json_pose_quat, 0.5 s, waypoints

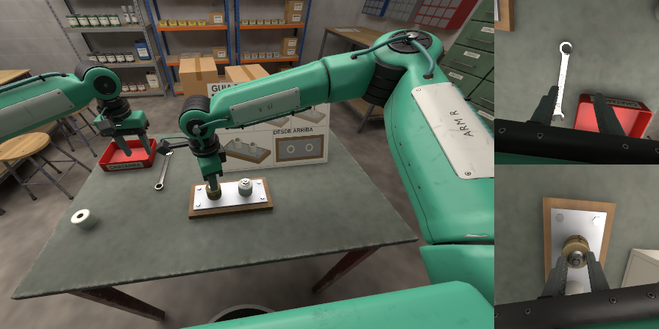R 483 44 89, 0 0 -100, 97 25 0, 27. L 602 261 130, 0 -1 -100, 1 100 -1, 50. Base. Camera 137 -9 492, 70 -10 -70, -13 -99 0
{"right": {"position": [0.483, 0.044, 0.089], "rotation": [0.000, -0.611, -0.792, -0.002], "gripper": 0.027}, "left": {"position": [0.602, 0.261, 0.130], "rotation": [0.002, 0.003, 1.000, -0.003], "gripper": 0.050}, "base": [0.000, 0.000, 0.000]}

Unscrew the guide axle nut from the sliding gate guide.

{"right": {"position": [0.483, 0.045, 0.089], "rotation": [0.003, -0.930, -0.368, -0.002]}}
